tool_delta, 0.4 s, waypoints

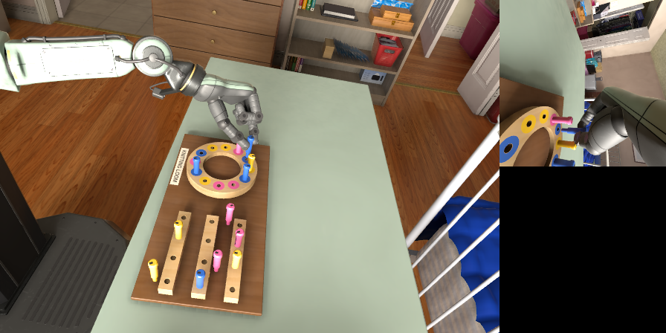R 61 493 582, 51 70 -49, 76 -10 65, 0, tips 19 43 148, 22 69 150, 8 54 77, -14 51 68. Camera 582, 9 70 71, 99 -13 0

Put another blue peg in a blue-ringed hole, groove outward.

R504500504500499502500t502510498i501490497m500500500r500501499
